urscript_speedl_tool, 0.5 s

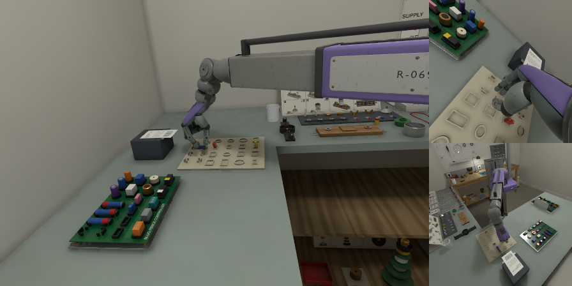R -78 314 785, 22 97 -4, -96 23 16, 14, tips 15 33 122, 24 63 123, 6 62 122, -9 32 79, -18 32 70. Base. Camera 376, -4 38 93, 99 10 0

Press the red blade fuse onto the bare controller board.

speedl(in_tool([-0.149, -0.044, 0.022, 0.09, 0.01, 0.02]), a=5)
rq_move(215)
set_thumb([0.000, 0.000, 0.000])
set_index([0.000, 0.000, 0.000])
set_middle([0.000, 0.000, 0.000])
set_ring([0.000, 0.000, 0.000])
set_little([0.000, 0.000, 0.000])
set_base([0.000, 0.000, 0.000])
